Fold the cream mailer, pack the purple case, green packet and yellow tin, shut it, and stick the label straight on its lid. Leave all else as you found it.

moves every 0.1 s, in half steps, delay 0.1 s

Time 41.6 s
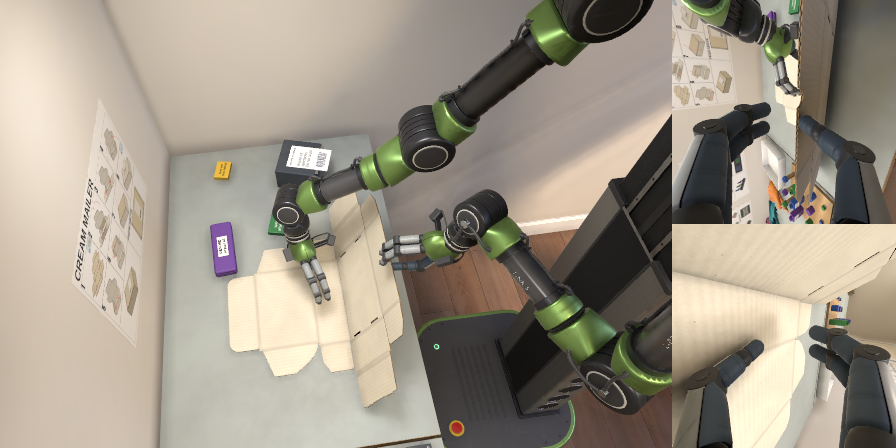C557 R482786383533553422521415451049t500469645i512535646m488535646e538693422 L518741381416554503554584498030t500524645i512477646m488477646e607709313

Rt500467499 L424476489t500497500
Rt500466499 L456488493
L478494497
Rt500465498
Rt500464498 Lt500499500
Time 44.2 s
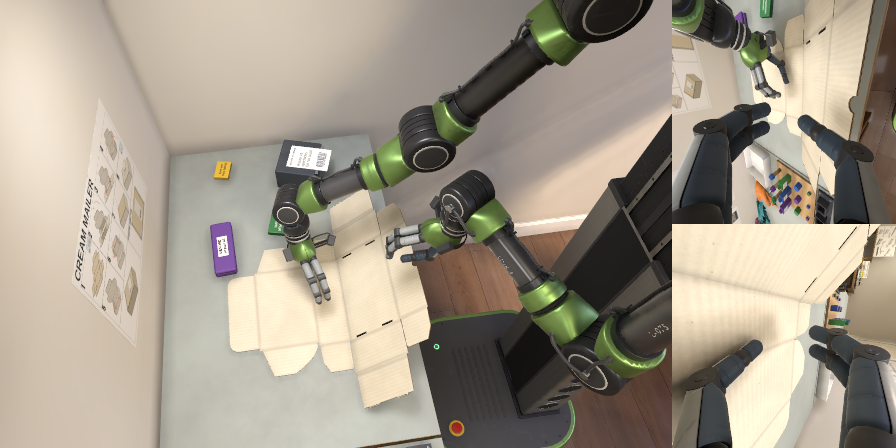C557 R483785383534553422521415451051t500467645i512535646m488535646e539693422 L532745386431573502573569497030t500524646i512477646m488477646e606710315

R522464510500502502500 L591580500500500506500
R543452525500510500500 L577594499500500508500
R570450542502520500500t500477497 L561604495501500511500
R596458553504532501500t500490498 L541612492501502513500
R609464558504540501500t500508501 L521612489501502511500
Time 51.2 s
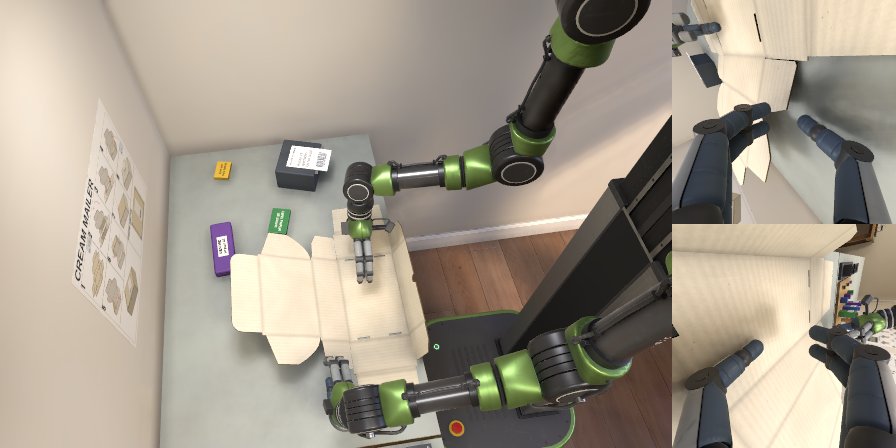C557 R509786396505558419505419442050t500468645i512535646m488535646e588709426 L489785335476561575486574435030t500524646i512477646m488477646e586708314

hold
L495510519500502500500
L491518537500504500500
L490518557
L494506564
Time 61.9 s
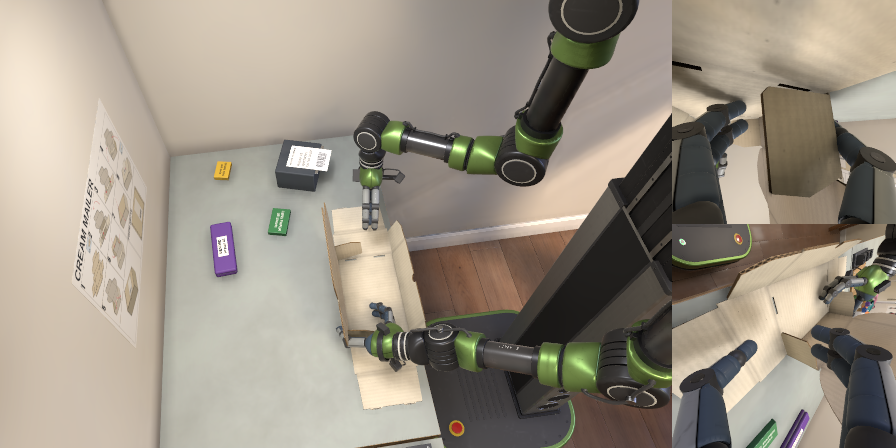C557 R515778431498565424493424435059t500461646i512538646m488538646e591710426 L506789367452557566416491446080t500549645i512451646m488452646e613709312

R584522519491504469500 Li500498501
R574520494496500476500
R549512461498500485500
R516502438500498494500 Li500498502
R487492431
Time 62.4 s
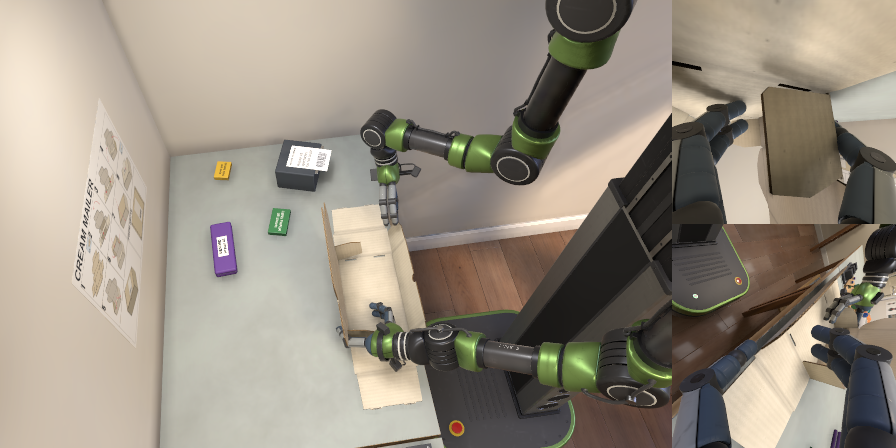C557 R531781432510559420474424441059t500461646i512538646m488538646e593710425 L506789367452557566416491446080t500549645i512451646m488452646e613709312

R459482434503496505500
R437474439505492512500
R437472432508486518500 Lt500498500
R457474417512482526500
R493482405514478528500
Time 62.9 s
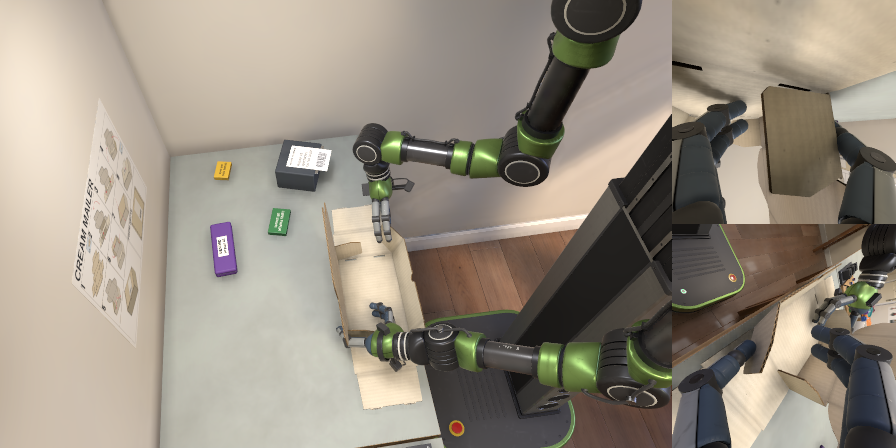C557 R522777418510563423482425437061t500460646i512538646m488538646e593710425 L506789367452557566416491446080t500549645i512451646m488452646e613709312

R531494403513476530500
R552506416512478528500t500502499 Li500499501
R555514438507482520500
R540514463505490514500t500502499
R523510483
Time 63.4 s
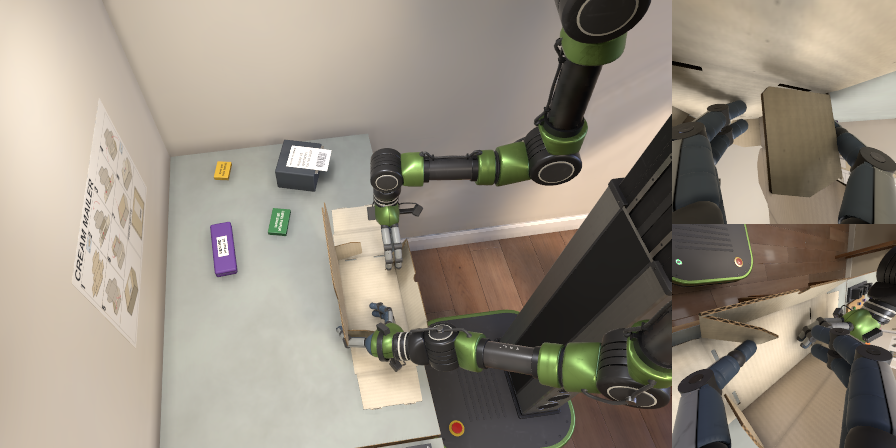C557 R528777400509572431507430429060t500461645i512538646m488538646e609708425 L506789367452557566416491446080t500549645i512452646m488452646e613709312

R500500502t500501500
R477492519
R464486543t500500501 Li500499502
R461484566 L507520498t500499501
R464488586502500499500
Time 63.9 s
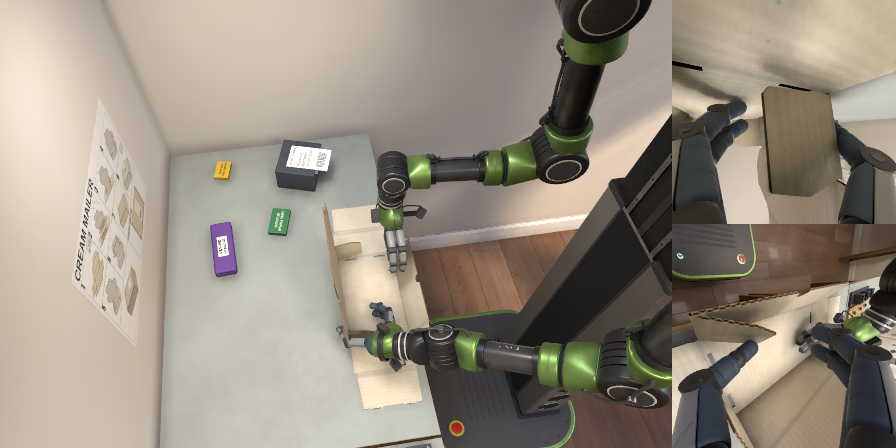C557 R526777403508572431509431429059t500462645i512538646m488538646e607708424 L506789367452557566416491446080t500549645i512452646m488452646e613709312

R466494601508500500500t500499500
R465500605518500502500
R457504605528500503500 Li500502501m500502501
R449508603534498504500 Lt500494499i500505500m500505500
R447510602536500505500 Lt500490499i500507500m500508500
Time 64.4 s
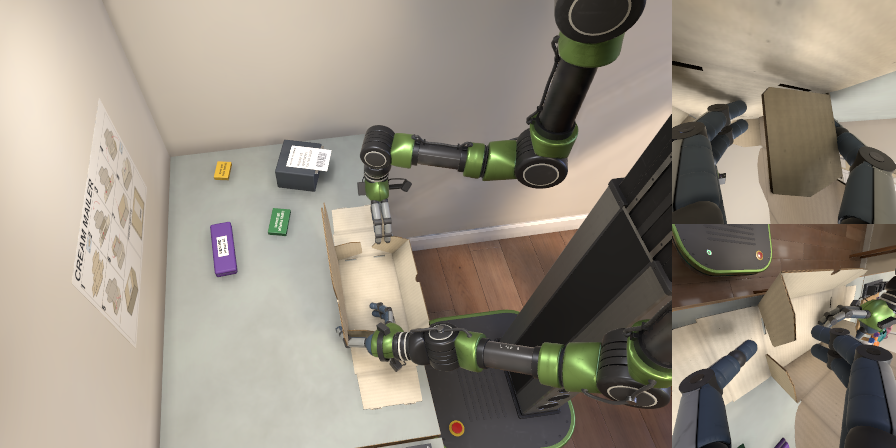C557 R518776425507579439510439422060t500461645i512538646m488538646e597709424 L506789367451557566416491446081t500550646i512452647m488453647e613709312

R451518595536500505500
R460530585536500505500 Li500508501m500505500
R473542565532500504500 Lt500497500i500507501m500501500
R484544546526500502500 Lt500499501i500506501m500499500
R493536527518500502500 Lt500500501i500505501m500498500
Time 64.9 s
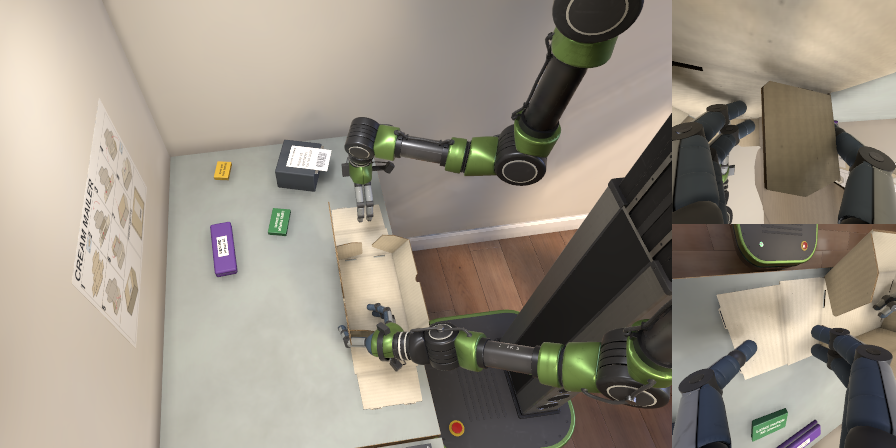C557 R509782444505592460512460409060t500461645i512538646m488538646e590710426 L506789367451557566416491446072t500545645i512452646m488460647e613709312

R497522514 Lt500501500i500504501m500497500
hold
R498502500502500500500 Li500503501m500498500
Lt500499500
hold
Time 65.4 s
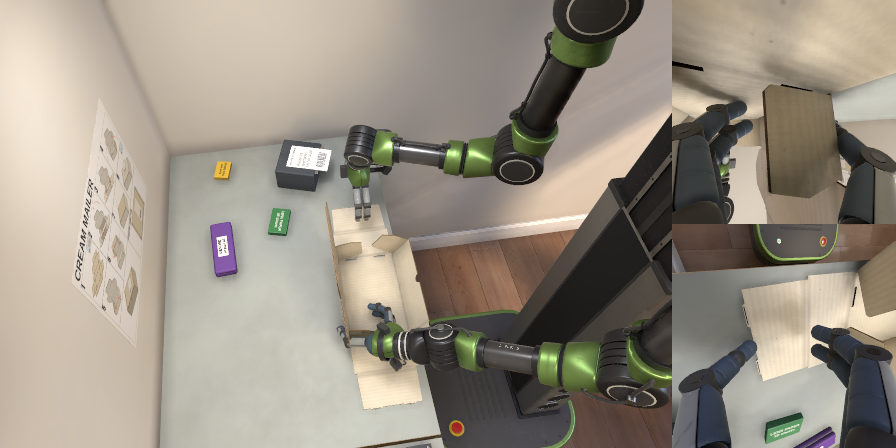C557 R509786446504594466512465407060t500461645i512538646m488538646e589710426 L506789368451557566416491446077t500549645i512452645m488457647e613709312

Lm500499500
hold
R500502500
R498502500
hold
hold
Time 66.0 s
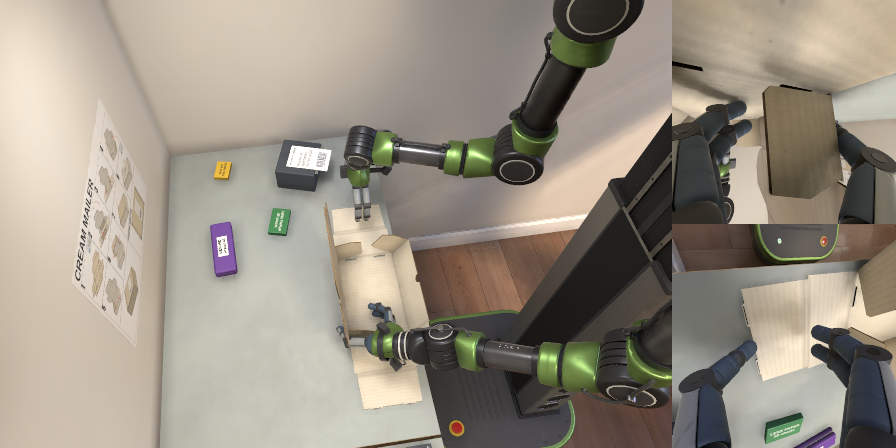C557 R509786446504594466512466407060t500461645i512538646m488538646e589710426 L506789368451557566416491446078t500549645i512452645m488457647e613709312

hold
R500512500 L509518496487496509500t500499501
R502520500 L512516495486494513500
R502520500 L512516495486494513500
hold
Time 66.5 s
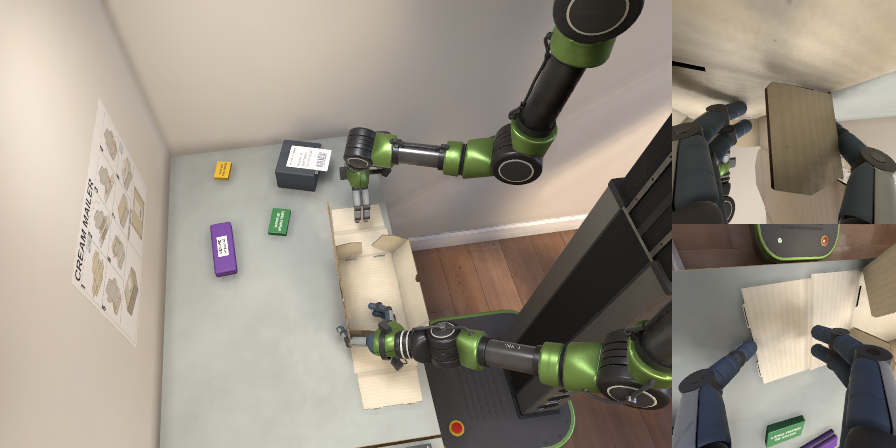C557 R509788446504594466512465407060t500461645i512538646m488538646e589710426 L506788368448557564418488444079t500550646i512452645m488457647e613709312

R502504490
R502502482
R502502482
hold
R502502492
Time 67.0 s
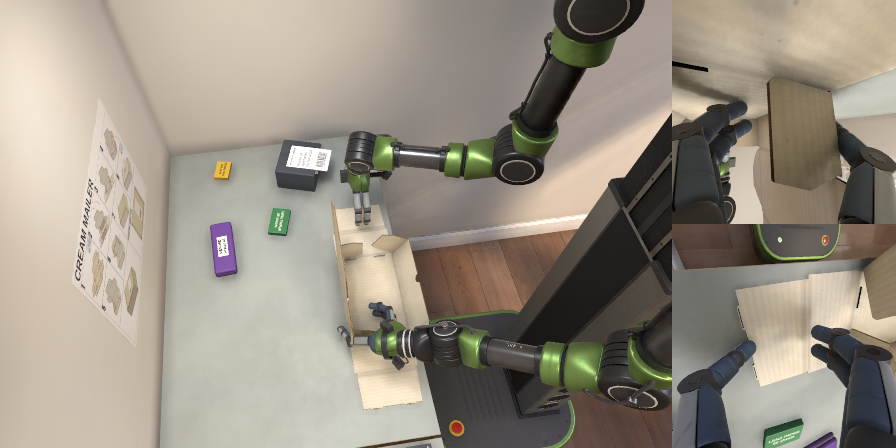C557 R509788445504594466512466407061t500459645i512538646m488538646e590710426 L506788368448557564418487444079t500550646i512453645m488457647e613709312

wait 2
Rt500502500
hold
Rt500502501
R501502494
R501500486t500503501
R503496480500500498500
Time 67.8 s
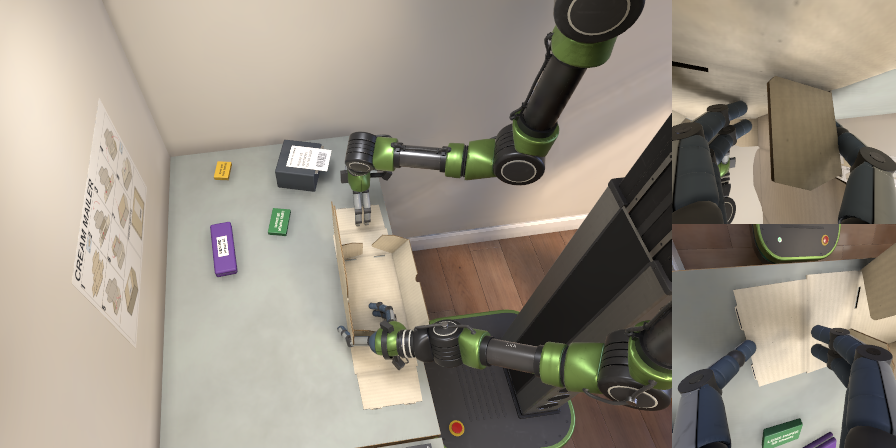C557 R509788444504594467512466407061t500459646i512538646m488538646e590710426 L506788368448557564418487444079t500550646i512453645m488457647e613709312

R503490478504500499500t500504500
R503480478510500501500t500507499
R504468476516500502500t500510499
R503460470520500503500t500512499
R505456462524500504500t500514499
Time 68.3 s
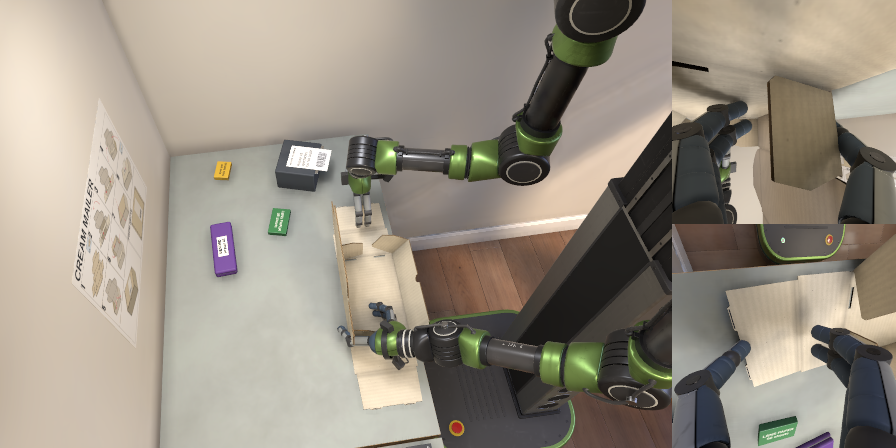C557 R509784442503597474512474404068t500453646i512538646m488538646e594710425 L506788368448557564418487444078t500550646i512453645m488457647e614709312

R505460454524500504500t500516499
R506470450522500502500t500517498
R504478466510500501500t500518498
R500484500490500498500t500519498
R496494532472500495500
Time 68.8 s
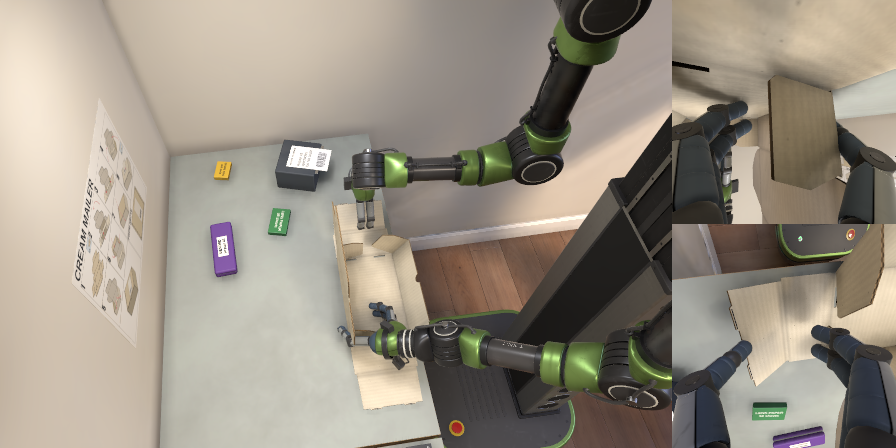C557 R510776435501600491512491401062t500458645i512538646m488538646e597709425 L507788368447557563418487444078t500550646i512453645m488457647e613709312

R495504552460500494500t500514499
R494516556456500495500
R493524554456500495500t500495501
R495532546458500496500t500489501
R494534540458500496500t500489501
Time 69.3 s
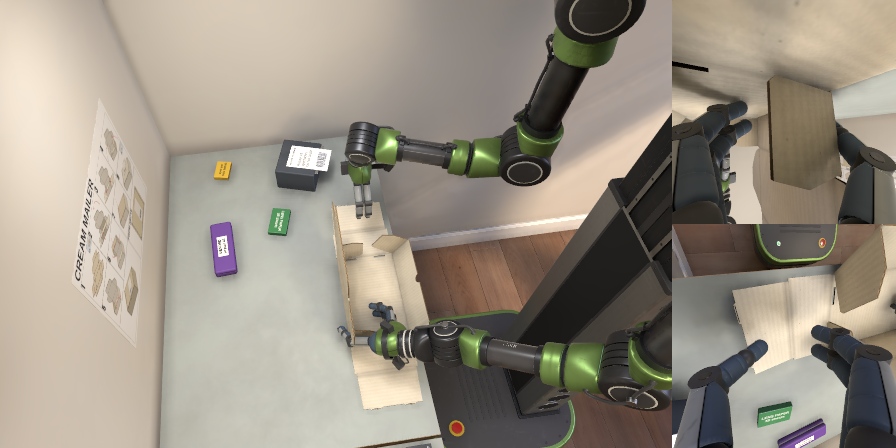C557 R509778445505593463511462408050t500470645i512538646m488538646e589710426 L506788368447557564418487444078t500550646i512453645m488457647e613709312

R495532530460500496500t500493501
R497528520460500496500
R499522514462500495500
R500516508468500496500
R499510506478500497500
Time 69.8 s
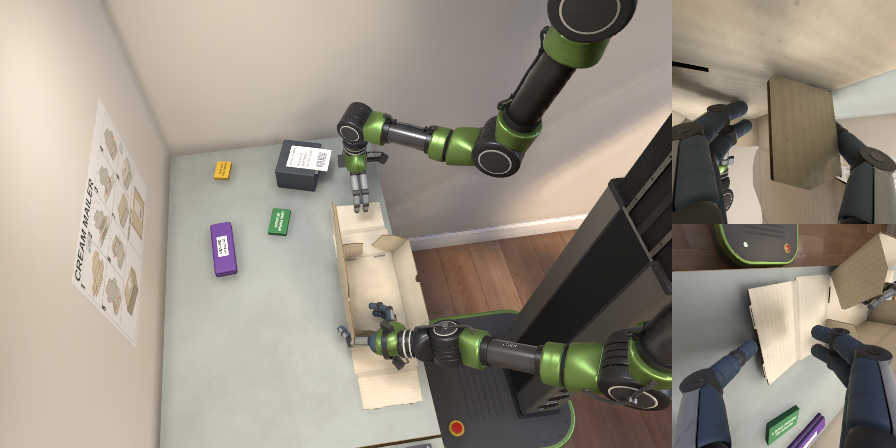C557 R508784450508577437509436424060t500461646i512538646m488538646e578708433 L506788368448557564418487444078t500550646i512453645m488457647e613709312

R500506502488500499500
hold
hold
hold
R501498488488500499500 L505520495
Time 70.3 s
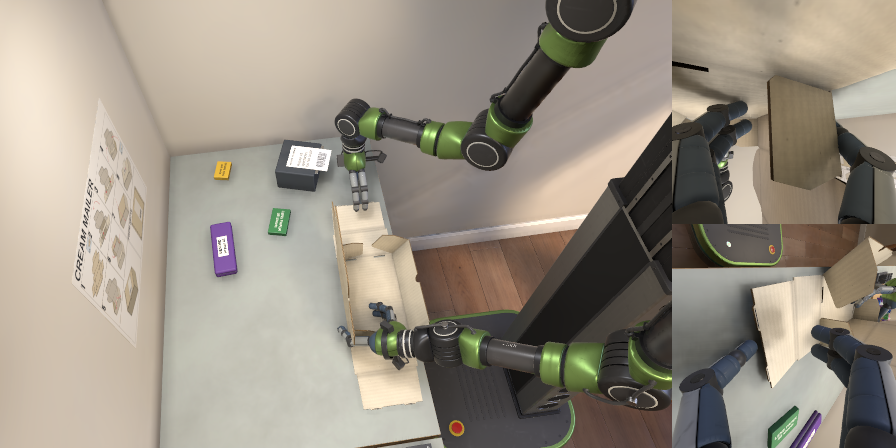C557 R508785450509572431509430429060t500461646i512538646m488538646e576708435 L506788368448557564418487444078t500550646i512453645m488457647e613709312

R504496476476500496500 L505522495
R504494468464500495500
R507484465458500494500
R511456466460504494500
R515424467466506497500
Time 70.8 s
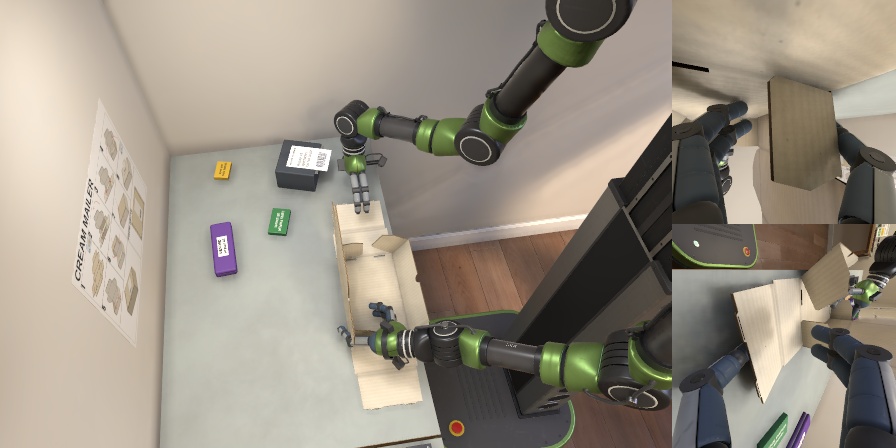C557 R509782444510553416506415447060t500461646i512538646m488538646e572707438 L506788368448557564418488444078t500550646i512453645m488457647e613709312

R518404461469510498500
R523400450469514498500
R529408433469516498500
R531420419469516498500
R532444405471516499500
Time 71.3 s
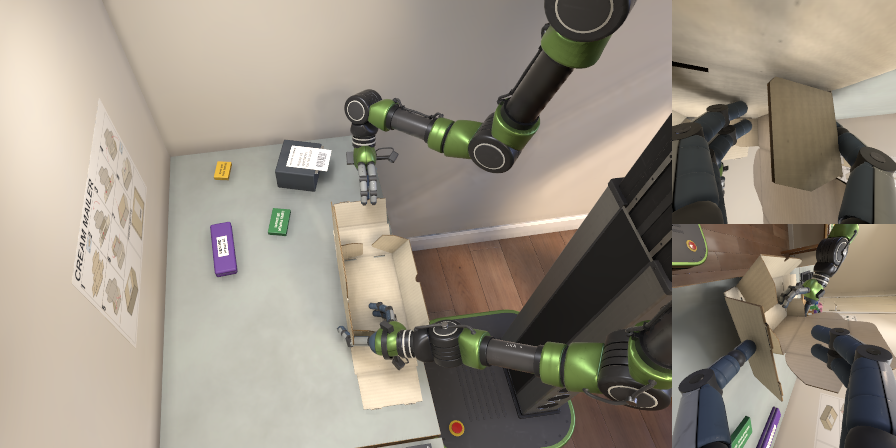C557 R514762432501534406501406467061t500460646i512538646m488538646e583709431 L506788368448557564418488444079t500551646i512453645m488457647e613709312

R530468398476514498500t500502499
R529484400480512499500
R524494411482510499500
R516504454484510500500
R506516500485508500500
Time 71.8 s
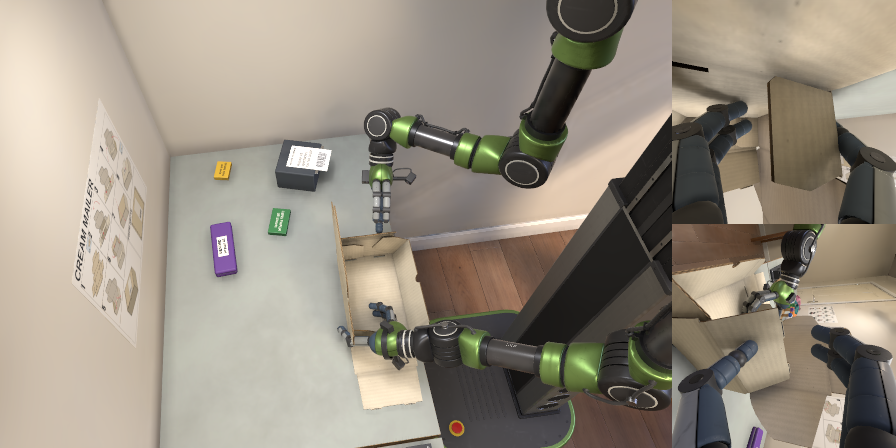C557 R520757413493519402498402481059t500462645i512538646m488538646e596709423 L506788368448557564418487444079t500551646i512453645m488457647e613709312

R500538533486510499500t500499500
R502562542486510497500
R512580534489516485500t500498501
R524584520494518476500
R531564508503518466500
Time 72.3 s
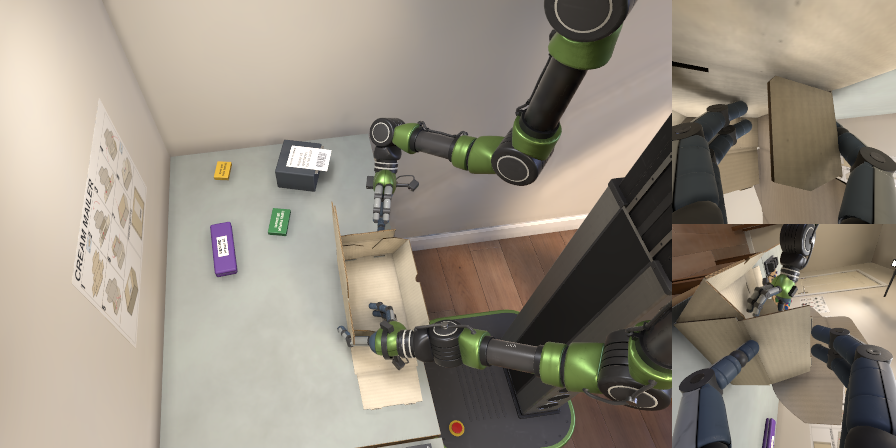C557 R522769420484511402490401491058t500462645i512538646m488538646e591710426 L506788368448557564418487444079t500551646i512453645m488457647e613709312

R530540503508516461500t500497500
R529520501513514458500t500498500
R527512501513512456500
R524508502515512456500
R524508502513512458500t500501500
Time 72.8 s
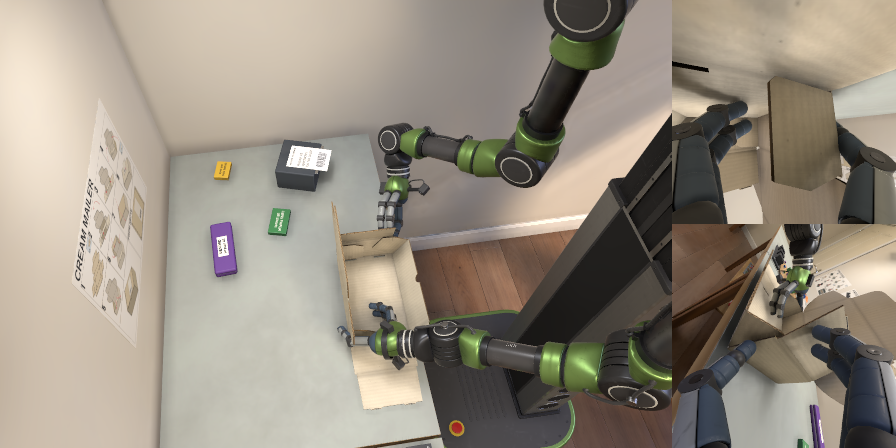C557 R528775421479524405460409486061t500460645i512538646m488538646e594710424 L506788368448557564418487444079t500551646i512453645m488457647e613709312

R523510498506512460500
R523512491499512465500
R518514480482510475500
R509512471470510488500
R494510474469508507500
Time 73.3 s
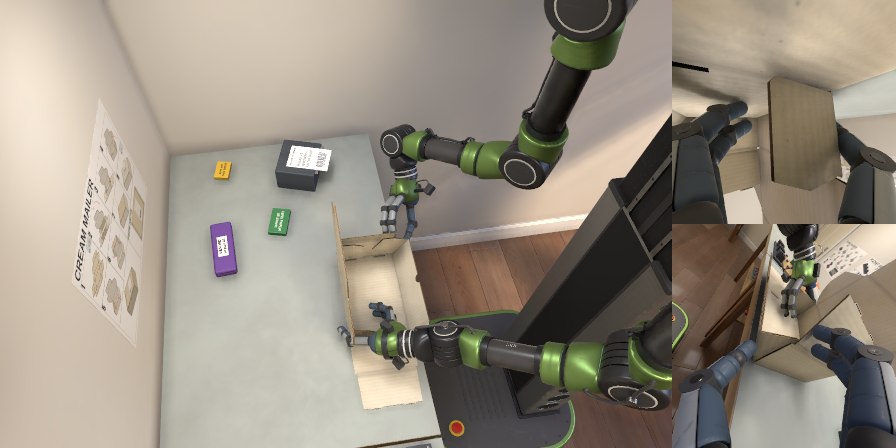C557 R532777419477526406440420492061t500461645i512539646m488538646e595709423 L506788368448557564418487444079t500551646i512453645m488457647e613709312

R483508479478504523500
R475506485488502532500i500499501
R476504490494502532500
R483502494
R491502496499502510500i500498500
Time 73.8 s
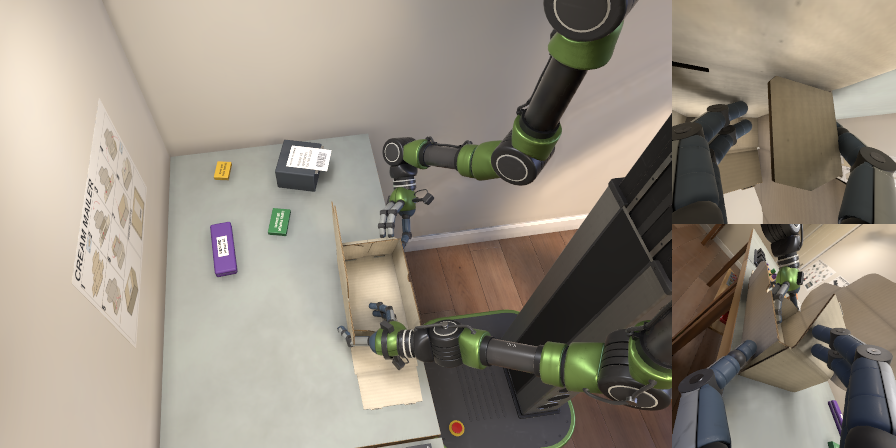C557 R529778416472508404454411506060t500461645i512538647m488538646e591710426 L506788368448557564418487444079t500551646i512453645m488457647e613709312

hold
hold
hold
R497500497508510500500
R497500495515522500500
R500498492519534499500
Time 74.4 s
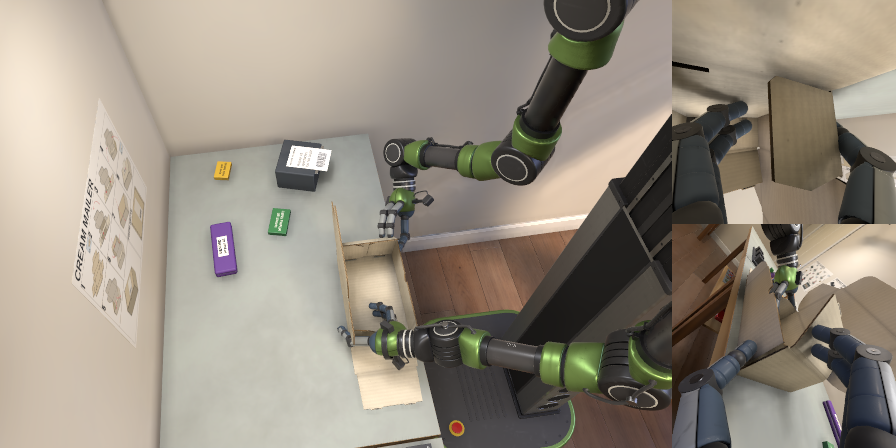C557 R528778416469509405456411506060t500461645i512538647m488538646e594710423 L506788368448557564418487444079t500551646i512453645m488457647e613709312

R498498491521538497500
R496498491523536491500
R494498490524530486500
R488502491522516477500
R484504492520504468500
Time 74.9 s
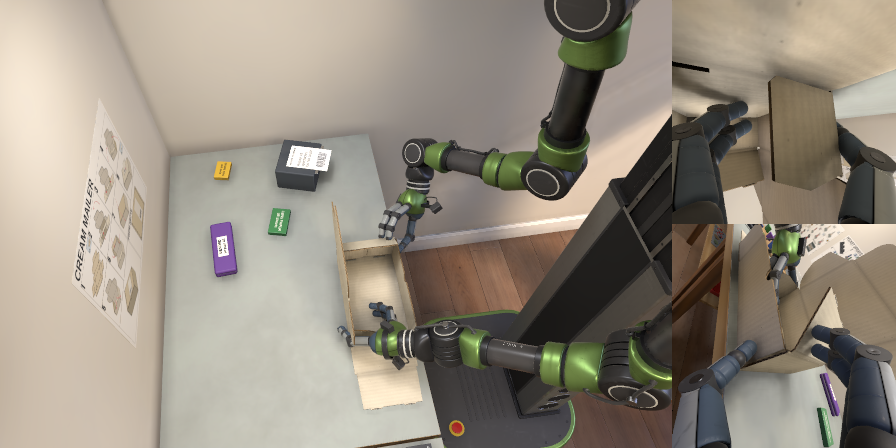C557 R528778415449526418451413503060t500461645i512538647m488538646e607708413 L507788368447556564418487444079t500551646i512453645m488457647e613709312

R479508493520496462500
R480512491520492460500
R483512494521486464500
R488512497523478473500i500498500
R494508500523470483500t500503500i500498500m500495501
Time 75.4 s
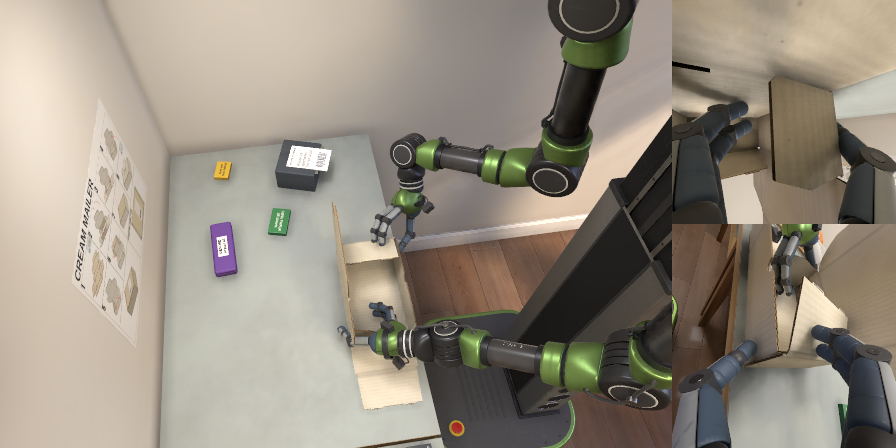C557 R526780414462548421431428489063t500461645i512537647m488545646e605708419 L507788368447556564418487444079t500551646i512454645m488457647e613709312

R499506504522462493500t500506499i500496499m500492500
R501502504519458499500
R499502504518454502500
R500500502517454506500t500502500
R500500502516454508500t500500501i500501500m500492500
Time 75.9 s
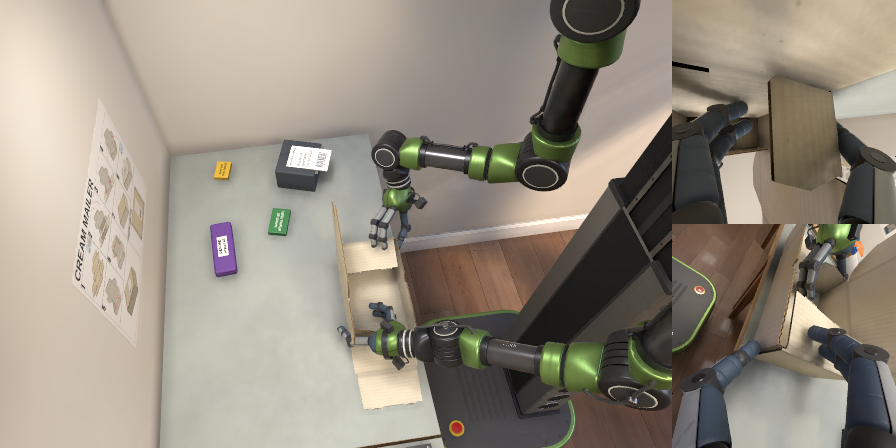C557 R526780415485560422437433461057t500466645i512534646m488546646e600709422 L506788368447557564418487444079t500551646i512453645m488457647e613709312

R498500501518456511500m500494501
R496500499519458513500t500498501i500502501
R491502494523462516500t500495500i500504501m500492501
R487504486526466521500t500496500m500491501
R484504483527468523500m500491500
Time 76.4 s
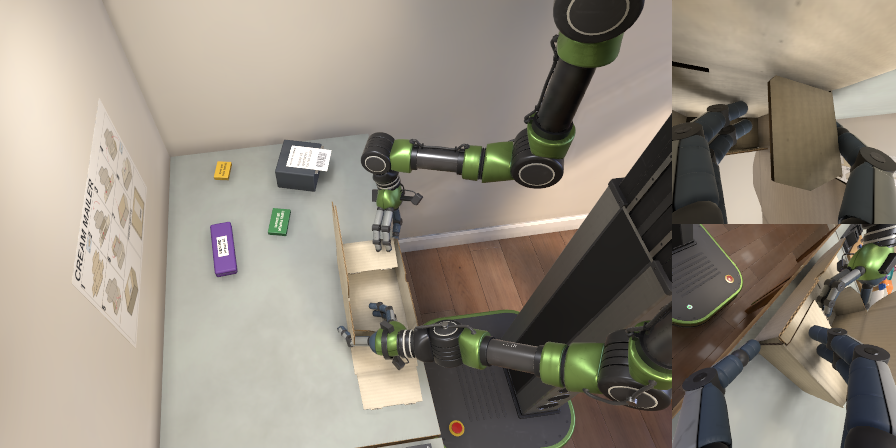C557 R526780415501570428459435436059t500463646i512536647m488542646e599709423 L506788368448557564418487444079t500551646i512453645m488457647e613709312

R482506481529470524500m500492500
R483508479532472520500
R483508477537474518500
R484510475539474516500
R486510476540476514500
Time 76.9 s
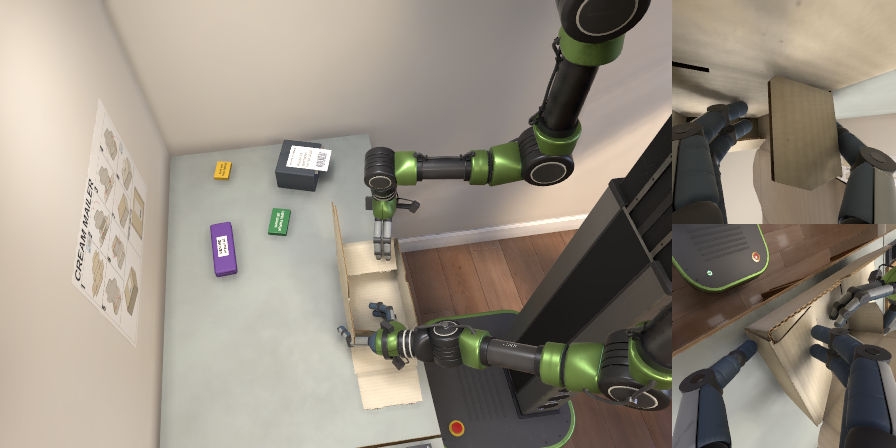C557 R523782412503584447484448416058t500461646i512537647m488536646e603709425 L506788368447556564418487444079t500551646i512453645m488457647e613709312

R487510478534478513500m500499501
R490508483527482509500
R490506489517488506500m500500501
Rt500503500m500501500
Rt500504500
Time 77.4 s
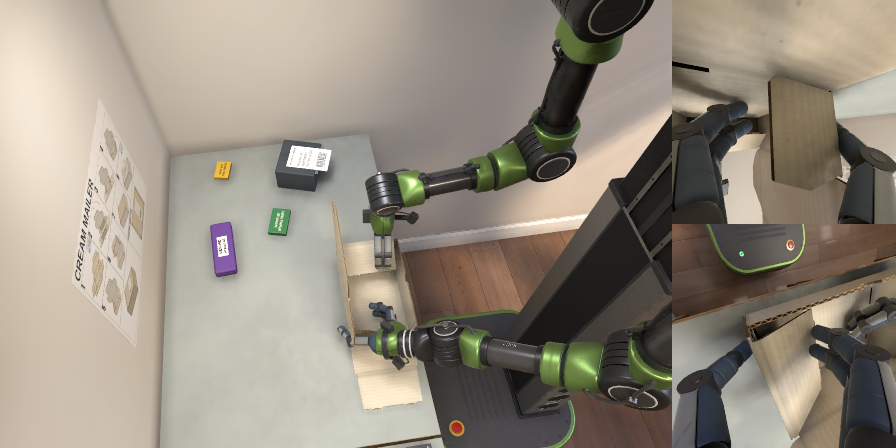C557 R521784409503594465499465406061t500458646i512538647m488536647e602709427 L507788368447557564418487444079t500551646i512453645m488457647e613709312

R497500497m500501500
Rt500505500m500501500
Rm500501500
Rt500503500i500499500m500499500
Rt500501500i500491500m500499500
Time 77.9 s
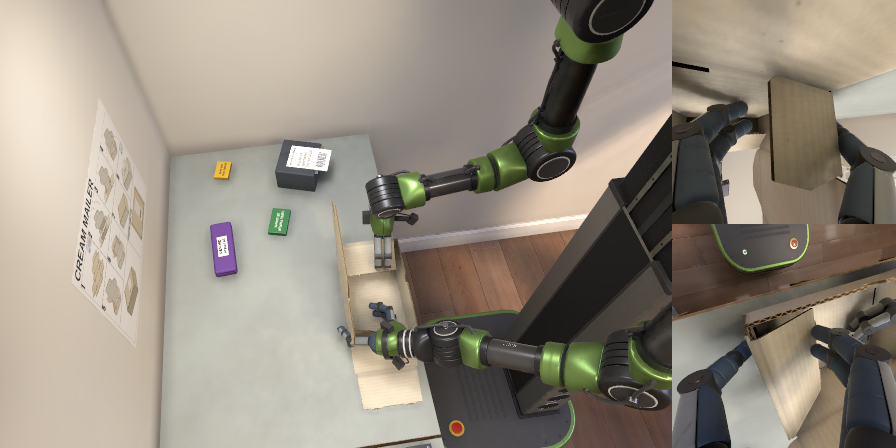C557 R521784409502594466500466406062t500458646i512537647m488538647e602709427 L506788368447557564418487444079t500551646i512453645m488457647e613709312

R496502499t500500499i500488500
R498504501504498501500i500492500
R497508503510494502500t500508499i500499499m500496499
R499510506516490504500t500509500i500499499m500495500
R500512506517488504500i500497499m500495500
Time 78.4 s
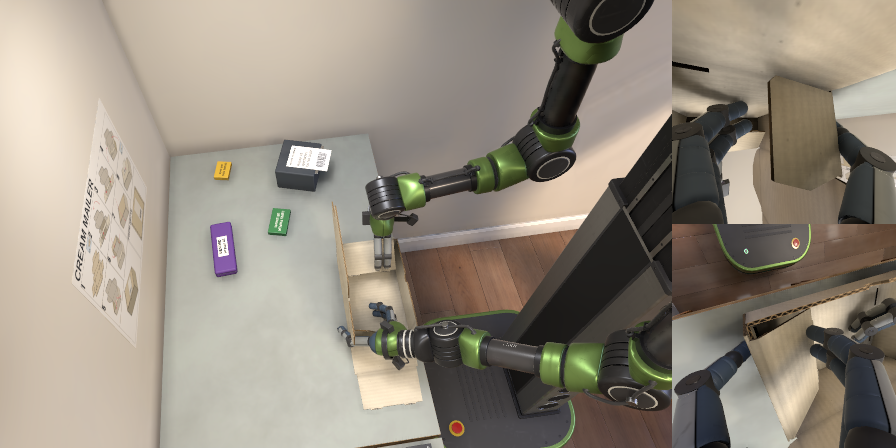C557 R521784409502595469502469405057t500460645i512533647m488536646e602709428 L506788368447556564418487444079t500551646i512453645m488457647e613709312

R502512507518488502500i500494499m500495500
R502512507518488502500t500504500i500493499m500494499
R502510509514490501500t500504500i500493499m500494499
R501508511508492502500t500504499
R500504515t500504500i500495500m500495500
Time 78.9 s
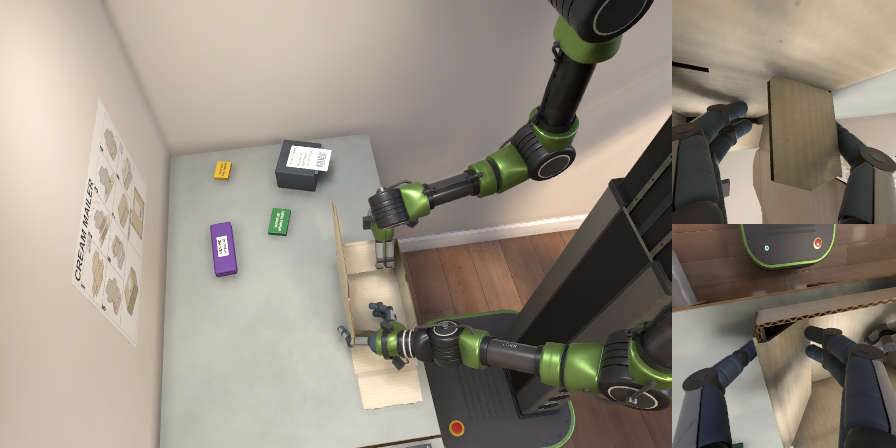C557 R521787411502598481510481402045t500467645i512529646m488530646e602709428 L506788368447556564418487444079t500550646i512453645m488457647e613709312

R500500516500498500500t500504500i500495500
Rt500503500i500494500m500496500
R498500508t500503499i500494499m500495499
Rt500504499i500493499m500494499
Rt500505499i500492498m500493499
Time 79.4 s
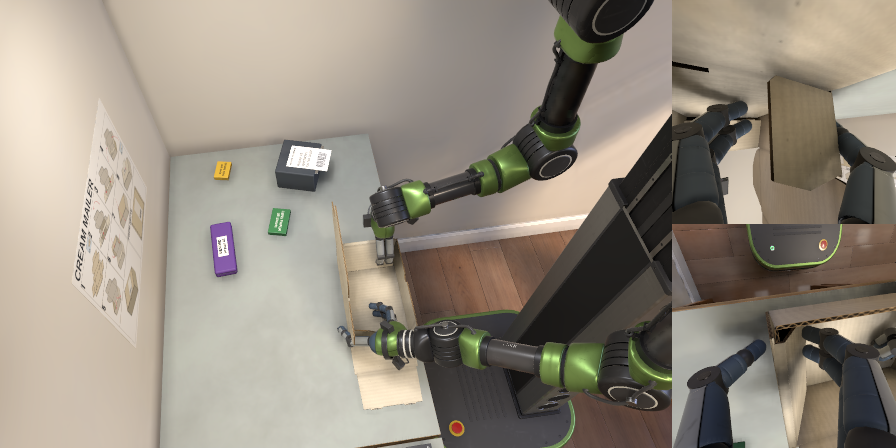C557 R521787413502598481512481403037t500472644i512527647m488527646e603709428 L506788368447556564418487444078t500550646i512453645m488457647e613709312

Rt500505499i500492498m500493499
Rt500505499i500492498m500493499 L500500500500500500500
Rt500506499i500492498m500493498
R500500500t500506499i500491498m500493498
Rt500507499m500493499 Lt500498500
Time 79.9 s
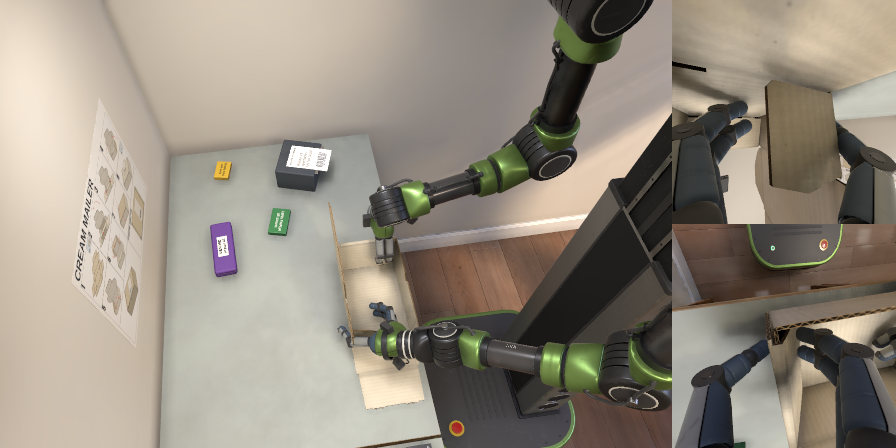C557 R521787414502598481512481402025t500478643i512519645m488520645e603709428 L507788368449556565418490444078t500550646i512452646m488457647e614709312

Rt500508498i500493499m500494499
Rt500510497i500493499m500494499
R500498500t500511497i500493499m500494499 L500504498495498505500
R499498504498500501500t500512496i500493498m500494498 L503514495490498508500
R499494506494500500500t500513496i500493498m500493498 L504520493485496511500
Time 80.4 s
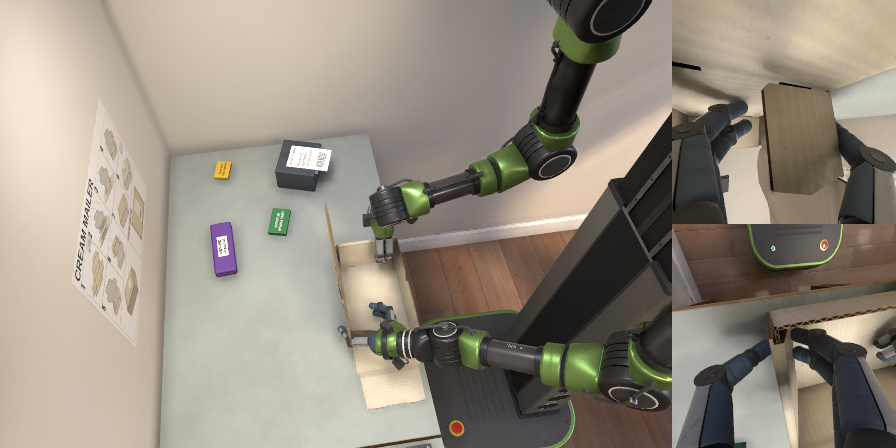C557 R521787414503598482512481402018t500480643i512515645m488515645e603709428 L507788368448556564418488444078t500550646i512453646m488457647e614709312

R500490508490500499500t500513496i500491497m500492498 L506522493
R500486508488500499500t500514495i500489496m500490497
R499482506486500499500t500514495i500487495m500488496
R499482504488500499500t500514495i500486495m500487495
Rt500514494i500486494m500487495
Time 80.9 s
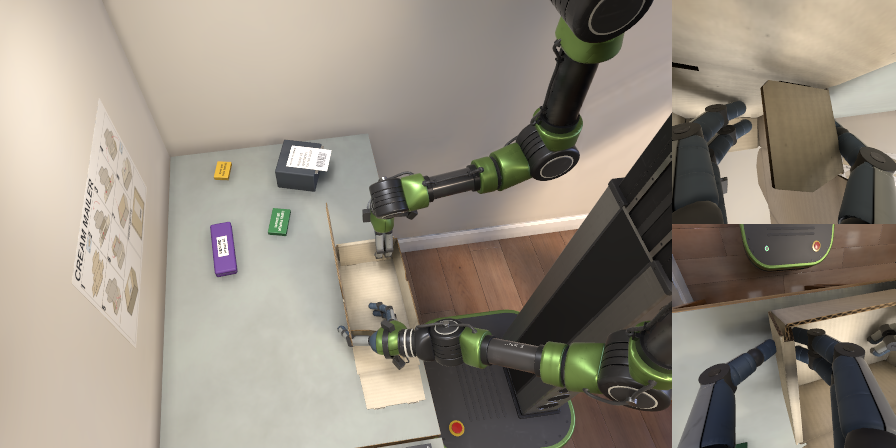C557 R521785415503596474512473404012t500485643i512513646m488514646e604709427 L506788368446556563419486443079t500550646i512452645m488457647e613709311

R498490501496500499500t500515493i500486494m500487495
R498492500t500516493i500487495m500488495
Rt500517493m500489496
Rt500517492i500488495
Rt500518491i500487494m500488495
Rt500519491i500486494m500487494
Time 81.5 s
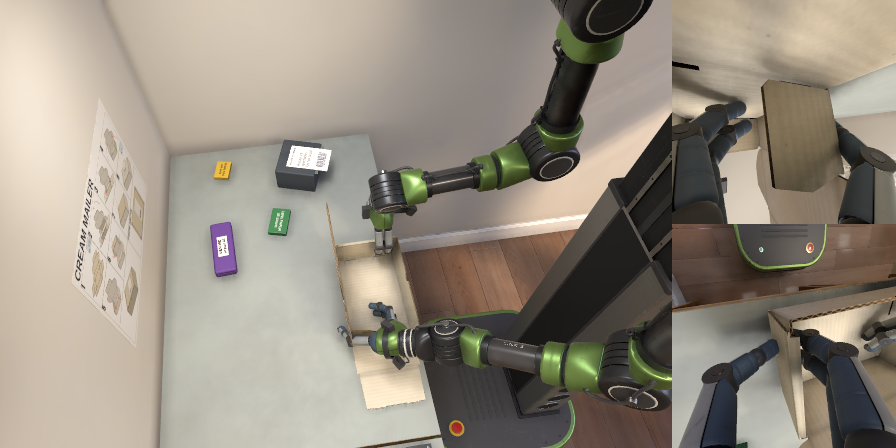C557 R521785415504596471511471405004t500487643i512508645m488509645e604709427 L506788368446556563419486443079t500550646i512452645m488457647e614709311

Rt500520490m500486494
R499502498504500501500t500521489i500485493m500486493
R499510498510500502500t500522489i500484492m500485493
R499516496514500501500
R499522496516500502500
R500530494516500502500t500520490
R501536494514500501500t500519491
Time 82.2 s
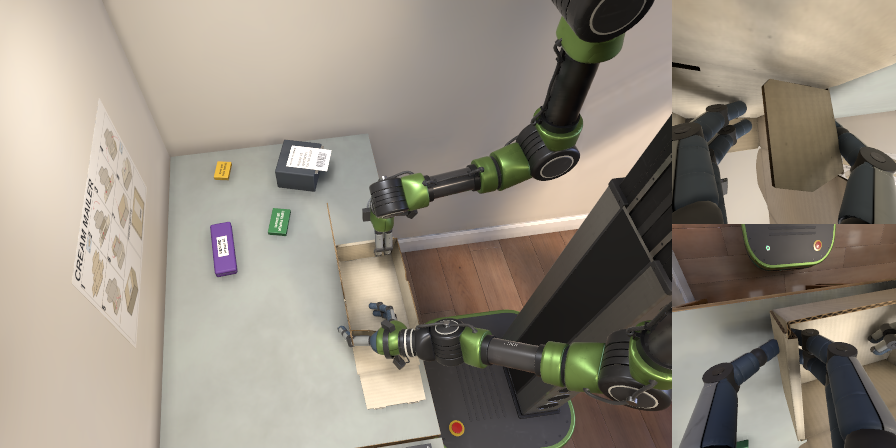C557 R521786415502598479512479403003t500489642i512508645m488509645e603709428 L507788368446556562419485443079t500550646i512452645m488457647e613709312

R501536496510500501500t500519491i500482492m500483492
Rt500520490i500481491m500482491
Rt500520490i500479490m500480490
Rt500521489m500479490
Ri500478489
